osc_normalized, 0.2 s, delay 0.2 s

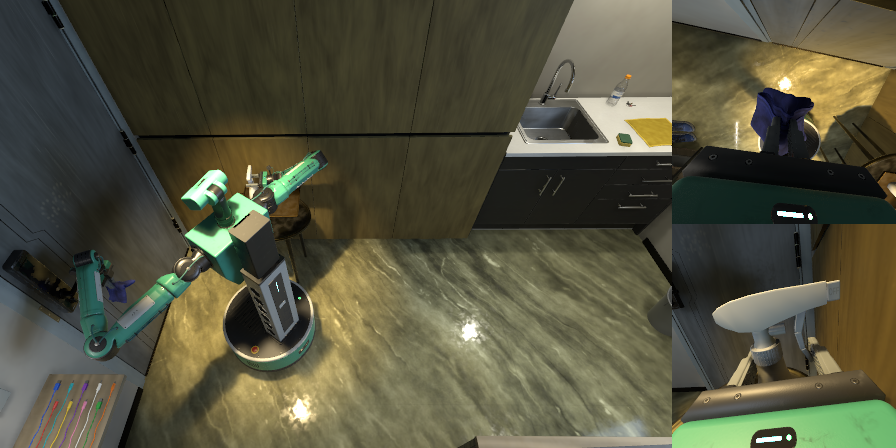R 482 -466 813, 76 65 1, 65 -76 3, 70. L 381 473 956, 0 -1 -100, 58 -81 1, 12. Base. Camera -949 512 2374, 38 -50 -78, -81 -59 -2

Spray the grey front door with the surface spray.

[-0.027, 0.037, 0.170, -0.003, -0.005, -0.001, -0.19, 0.000, 0.000, 0.000, 0.000, 0.000, 0.000, 0.89, 0.000, 0.000, 0.000]
